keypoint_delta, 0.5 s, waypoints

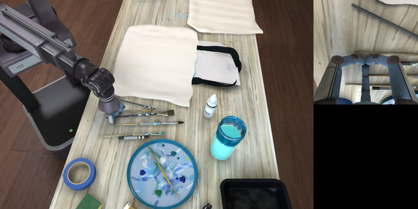R -208 862 510, 0 100 0, 90 0 -44, 3, tips 0 -8 132, 7 3 133, -11 6 132. Camera 862, -2 83 55, 100 2 0

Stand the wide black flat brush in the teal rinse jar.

R500475499504501498496501502t500503498i495498497m506497497
